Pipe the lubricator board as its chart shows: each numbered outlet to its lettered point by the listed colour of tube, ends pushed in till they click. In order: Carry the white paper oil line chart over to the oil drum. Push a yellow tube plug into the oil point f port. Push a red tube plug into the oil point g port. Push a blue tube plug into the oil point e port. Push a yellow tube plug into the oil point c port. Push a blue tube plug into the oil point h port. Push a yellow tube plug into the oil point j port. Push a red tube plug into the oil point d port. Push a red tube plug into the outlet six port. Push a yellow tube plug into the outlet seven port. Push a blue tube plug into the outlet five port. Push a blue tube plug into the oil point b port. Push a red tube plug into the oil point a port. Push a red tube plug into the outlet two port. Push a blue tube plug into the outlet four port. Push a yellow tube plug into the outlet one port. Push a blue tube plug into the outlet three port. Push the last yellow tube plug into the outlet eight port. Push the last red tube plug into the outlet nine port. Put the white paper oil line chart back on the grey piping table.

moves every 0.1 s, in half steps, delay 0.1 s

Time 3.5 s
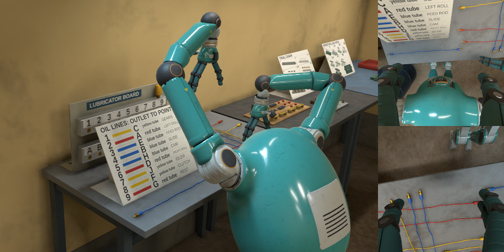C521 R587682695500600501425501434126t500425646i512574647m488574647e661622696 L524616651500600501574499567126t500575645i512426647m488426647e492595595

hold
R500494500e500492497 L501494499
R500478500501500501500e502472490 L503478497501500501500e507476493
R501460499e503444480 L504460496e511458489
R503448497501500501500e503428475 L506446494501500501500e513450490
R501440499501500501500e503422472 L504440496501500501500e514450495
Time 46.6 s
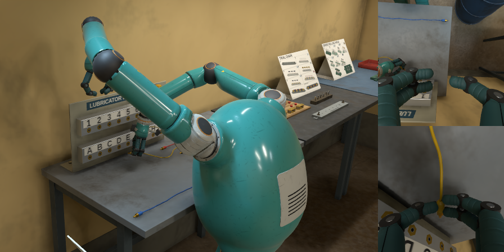C521 R454703679476597495523500403005t500487630i512510631m488510632e533619706 L429621619509599492435500424024t500522629i512480630m488480630e450580556

R530490533499558498500
R528486534500560500500
R528486534500560500500e514464499
R527488532502560499500
R525490534502558499500
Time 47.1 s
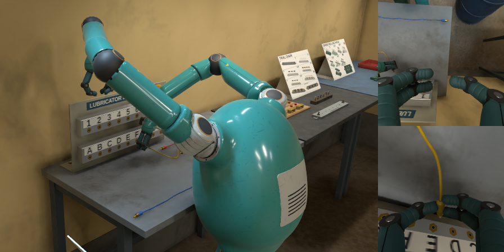C521 R463699689477597510462500407005t500487630i512510631m488510632e539608707 L429621619509599492435500424024t500522629i512480630m488480630e450580556

R516508541500554500500
R504522545500548500500t500518488i500487492m500483490
R499520528500528500500t500515490i500489493m500485491
R499506508500510500500
hold
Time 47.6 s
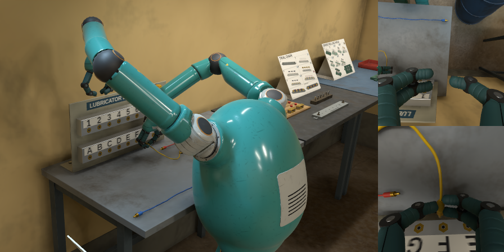C521 R465702698481597517434500425005t500487630i512510631m488510632e538609707 L429621619509599492435500424024t500522629i512480630m488480630e450580556

hold
R487500510500486500500
R473500520500476500500
R472500523500484500500e493514500
R479500518500492500500e492508496
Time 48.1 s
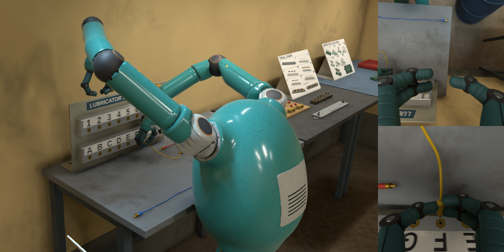C521 R462702700480597515441500419005t500487630i512510631m488510632e538611708 L429621619509599492435500424024t500522629i512480630m488480630e450580556

R484500512
R489498508
R489502508
R487500512
R490500510
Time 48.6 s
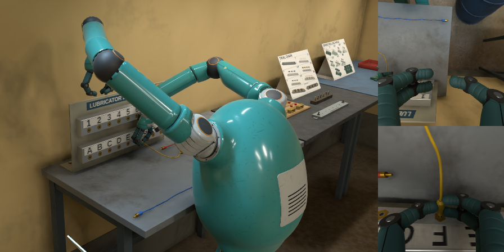C521 R458702704480597514443500418005t500487630i512510631m488510632e536614707 L429621619509599492435500424024t500522629i512480630m488480630e450580556

Rt500517488i500487492m500483490
Rt500519487i500486491m500482489
Rt500520485i500484490m500480487
hold
R490498507
R487496512
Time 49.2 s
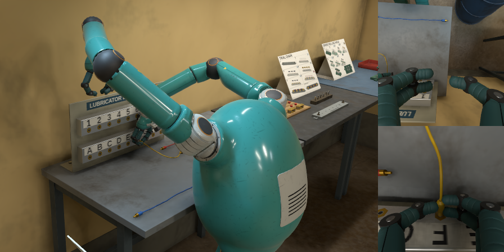C521 R457702704480597514443500418005t500488630i512509631m488510632e536614707 L430621618509599492435500424024t500522629i512480630m488480630e450580556

R482496516
R479496518
hold
hold
hold
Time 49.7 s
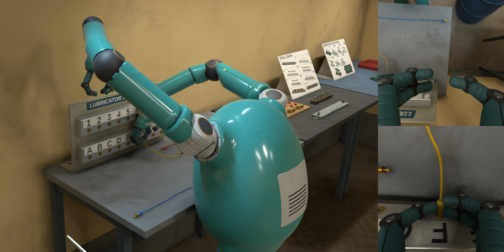C521 R456702705481597513443500418005t500488630i512509631m488510632e535616707 L430621618509599492435500424024t500522629i512480630m488480630e450580556

hold
hold
R496496505
R506496498
R508498497
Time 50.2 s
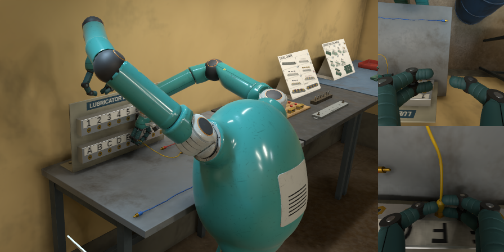C521 R456702705480597514443500418005t500488630i512509631m488510632e535615707 L430621618509599492435500424024t500522629i512480630m488480630e450580555

R505498496
hold
R505498496
hold
hold
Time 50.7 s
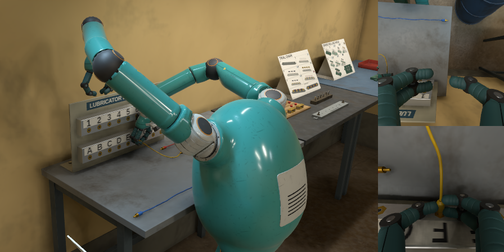C521 R456702705480597514443500418005t500488630i512509631m488510632e536615707 L429621619509599492435500424024t500522629i512480630m488480630e450580556

R502498499
R498498501t500515489i500490493m500486491
Rt500503496i500500497m500499496
R500498503t500494500i500508499m500507498
Rt500492500i500509500m500509498
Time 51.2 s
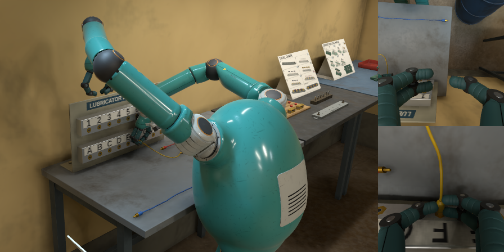C521 R456702705480597514443500418006t500487630i512511630m488511631e536615707 L429621619509599492435500424024t500522629i512480630m488480630e450580556

Rt500492501i500508501m500508500
Rt500497500i500504501m500504501
R500500497t500498499i500503500m500503500
R508494491
R518486484t500499500i500501500m500501500e510474500
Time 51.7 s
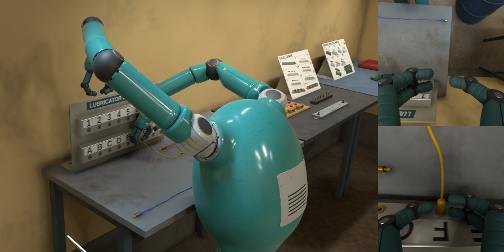C521 R456702705480597514443500418023t500480629i512520631m488519630e536614707 L429621619509599492435500424024t500522629i512480630m488480630e450580556

R531474474
R540468467
R537474470
R524482479
R512490489
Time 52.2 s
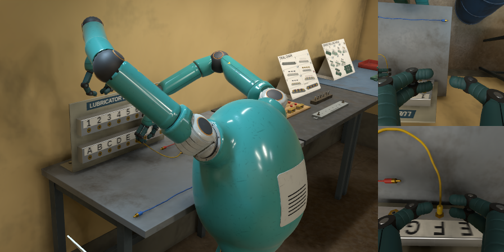C521 R464695698479597515443500418024t500479629i512520631m488520630e541606708 L429621619509599492435500424024t500522629i512480630m488480630e450580556

hold
hold
hold
R512502513498476497500t500492500i500508500m500508500
R525504526495452494500t500486503i500516506m500517506
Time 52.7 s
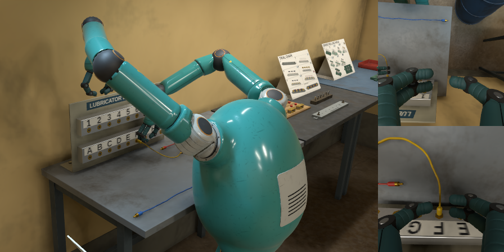C521 R466694697479597514445500416025t500479629i512520631m488520630e542605708 L429621619509599492435500424024t500522629i512480630m488480630e450580556

R530506533497444492500t500484511i500517513m500517513e540514533
R530506530498444494500t500484514e535514526
R529504528500442493500i500507507m500507507e532518526
R527504530500442493500i500505503m500505503e530518523
R529508528498444491500e524520519
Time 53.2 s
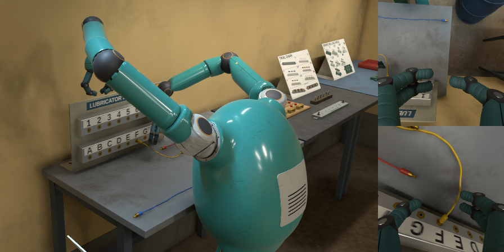C521 R474696705482598501495500400067t500456644i512540644m488540644e552609716 L429621619509599492435500424024t500522629i512480630m488480630e450580555

R528502531501442492500e524516515
R527504530502442493500e518516511
R529508528502442493500e516514511
R529506528504442492500
R527510530505444494500
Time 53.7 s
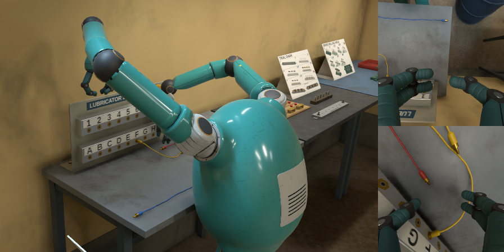C521 R482697713491599495548500412070t500456644i512543645m488543645e557614720 L429621619509599492435500424024t500522629i512480630m488480630e450580556

R526522528505446496500
R525538524504452495500
R514528512503470498500
hold
R500500500
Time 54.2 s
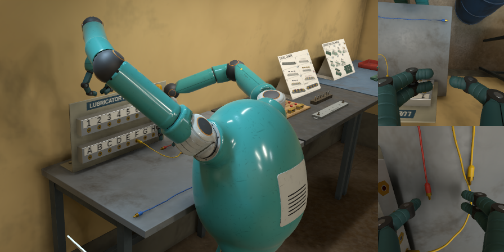C521 R488703719496600496578500437070t500456644i512543645m488543645e560619723 L429621619509599492435500424024t500522629i512480630m488480630e450580556

hold
R500504500
R498528501e489508498
R497552502
R498550501
R498534501500500500500
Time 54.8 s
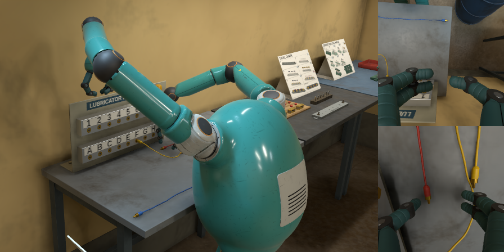C521 R488709719497600496578500437070t500456644i512543645m488543645e558622723 L429621619509599492435500424024t500522629i512480630m488480630e450580556

R500518500
R502506499
R510504493i500500501
R518504487
R522504483
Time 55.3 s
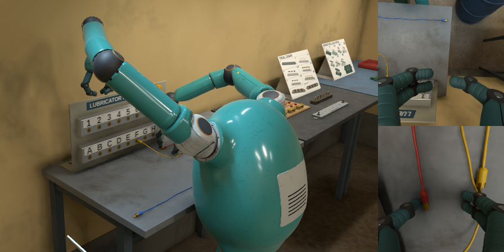C521 R489713718497600496578500437069t500456644i512541645m488543645e559624723 L429621619509599492435500424024t500522629i512480630m488480630e450580556

R522502483
R513488490i500505502
R500470500i500506502e506478498
R492458506i500502500
R494462505i500499499
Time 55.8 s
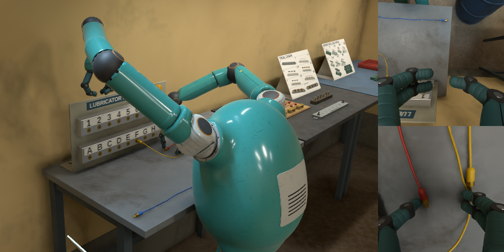C521 R491709716497600496578500437071t500456644i512544646m488543645e561620723 L429621619509599492435500424024t500522629i512480630m488480630e450580556

R497478502
hold
hold
hold
hold
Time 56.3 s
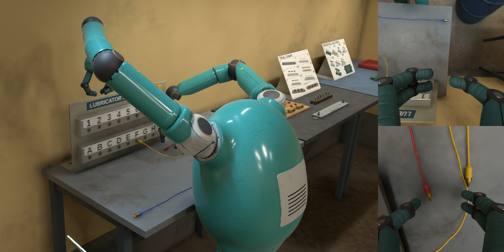C521 R491705716497600496578500437070t500456644i512543645m488543645e562619723 L429621619509599492435500424024t500522629i512480630m488480630e450580556

hold
hold
hold
hold
hold
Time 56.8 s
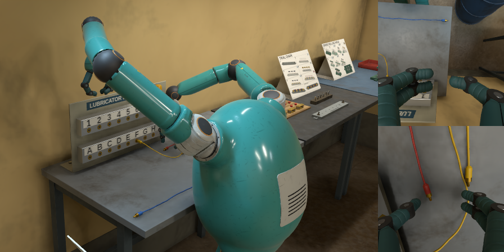C521 R491705716497600496578500437070t500456644i512543645m488543645e562619723 L429621619509599492435500424024t500522629i512480630m488480630e450580556

hold
R500498500t500501499i500499499m500499499
R501490504498494511500t500506493i500491488m500490488
R502482509497488522500t500511488i500488485m500488486
R504480512496486528500t500511487i500490488m500489489
R503484510493486528500t500508491i500490495m500490495
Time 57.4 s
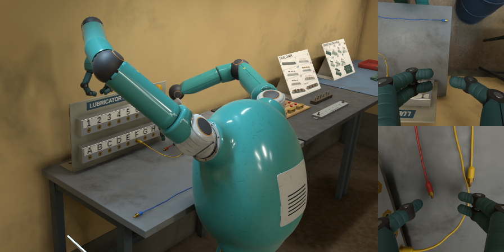C521 R490703717489599495580506441054t500463638i512533636m488533635e567618725 L429621619509599492435500424024t500522629i512480630m488480630e450580556

R502504509494488522500t500504496i500490499m500491499
R501522504496492518500t500503499i500495500m500495500
R500518503t500504500i500495500m500495500
Rt500506501
R500500500t500504499i500499499m500499499
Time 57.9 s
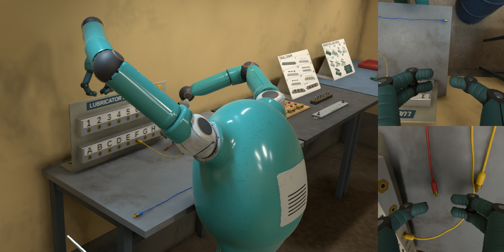C521 R490704719471595490583519448033t500472629i512522631m488522631e577621728 L429621619509599492435500424024t500522629i512480630m488480630e450580556

Rt500508497i500495497m500495497
Rt500500499i500499500m500499500
Rt500504499i500495499m500495499
R488510504494496492500t500499501i500500501m500500501
R466526511488490477500t500500502i500502501m500502501e423526488
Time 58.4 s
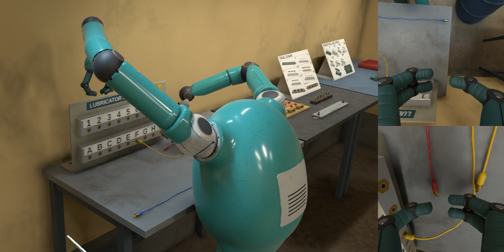C521 R490704720472595489583519448021t500479628i512517629m488517629e575622727 L429621619509599492435500424024t500522629i512480630m488480630e450580556

R456538511486486471500
R468544504491490482500t500500501
R484544505496498495500
R490534510499500498500t500497500
R492524513t500496500
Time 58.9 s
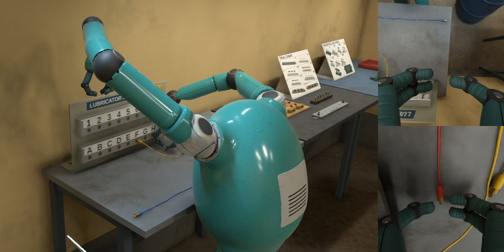C521 R485713719487597479589502454021t500482629i512520630m488520630e561630724 L430621618509599492435500424024t500522629i512480630m488480630e450580556

R497512520t500495500
R502504529t500494501
R505502536
R503502538t500493501
R497504530
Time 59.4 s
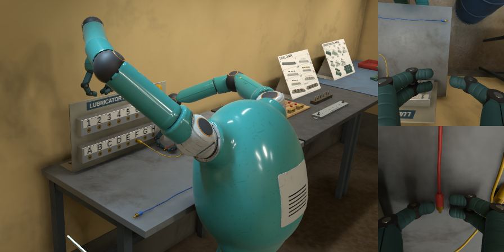C521 R486717721488597480590502456021t500482629i512519630m488520630e561632725 L430621618509599492435500424024t500522629i512480630m488480630e450580555

R491506522t500492501
Rt500491501i500502502e488502497
Ri500502503
Rt500491501i500503504
Rt500491501
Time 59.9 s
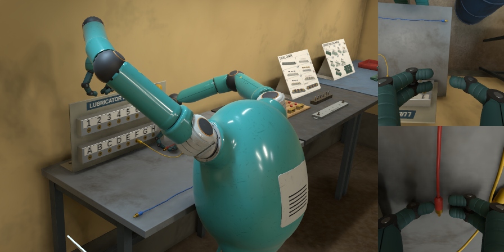C521 R487717721488597480590502456021t500481629i512518628m488520630e561632725 L430621618509599492435500424024t500522629i512480630m488480630e450580556

Ri500504505
R491508522
Rt500491500i500505505
Ri500506506
R488510521
Rt500491501i500507507
Ri500508507
R488510524t500501501i500500505m500495500
R483510530t500504500i500498503
R480510533t500504500i500497502m500495500
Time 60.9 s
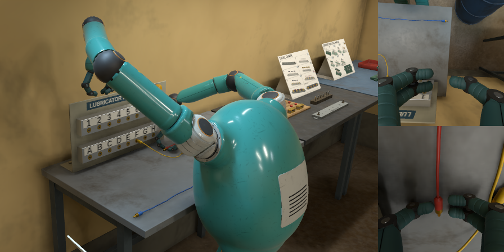C521 R486717722488597481590502456019t500482630i512518629m488518630e561632725 L430621618509599492435500424024t500522629i512480630m488480630e450580556

Rt500502500i500497502m500495500
Rt500495501i500501503m500498500
Rt500499498i500499501m500496498
Rt500506494i500493499m500490495
Rt500512490i500487496m500485491
